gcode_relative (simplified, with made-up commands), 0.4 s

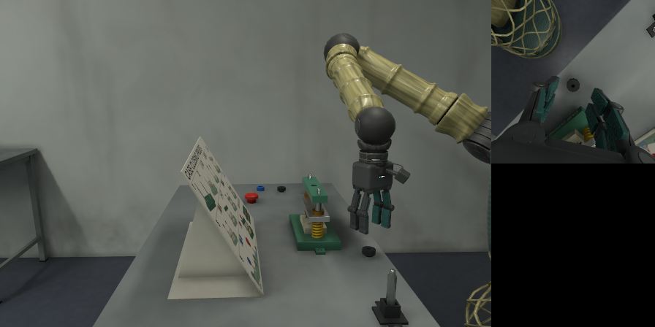R 527 -44 88, -1 1 -100, 94 34 0, 59. Camera 945 785 439, -14 -96 -22, -99 15 -2

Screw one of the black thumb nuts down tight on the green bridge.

G91 G1 X0.1 Y0.7 Z-8.8 A-0.4 B-0.3 C1.0 S58.9
